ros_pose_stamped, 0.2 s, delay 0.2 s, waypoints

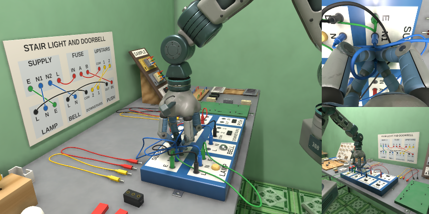R 502 -131 75, 0 0 -100, 18 -98 0, 5, tips 0 -12 153, 12 0 153, 0 11 153, -12 0 153. Base. Camera 651 449 396, -16 -93 -33, -98 18 -5
pose: {position: {x: 0.5015, y: -0.1310, z: 0.0746}, orientation: {x: -0.996, y: -0.091, z: 0.002, w: 0.000}}
gripper: {position: 0.0046}
thumb: {thumb_x: 0.0000, thumb_y: -0.0122, thumb_z: 0.1532}
index: {index_x: 0.0120, index_y: 0.0000, index_z: 0.1528}
middle: {middle_x: 0.0000, middle_y: 0.0115, middle_z: 0.1528}
ring: {ring_x: -0.0115, ring_y: 0.0000, ring_z: 0.1529}
base: {forward: 0.0000, left: 0.0000, turn_left: 0.000}

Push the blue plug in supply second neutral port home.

pose: {position: {x: 0.5014, y: -0.1310, z: 0.0684}, orientation: {x: -0.996, y: -0.090, z: 0.002, w: 0.000}}
gripper: {position: 0.0000}
thumb: {thumb_x: 0.0000, thumb_y: 0.0133, thumb_z: 0.1344}
index: {index_x: -0.0261, index_y: 0.0000, index_z: 0.1187}
middle: {middle_x: 0.0000, middle_y: -0.0264, middle_z: 0.1188}
ring: {ring_x: 0.0266, ring_y: 0.0000, ring_z: 0.1188}
base: {forward: 0.0001, left: 0.0000, turn_left: 0.001}
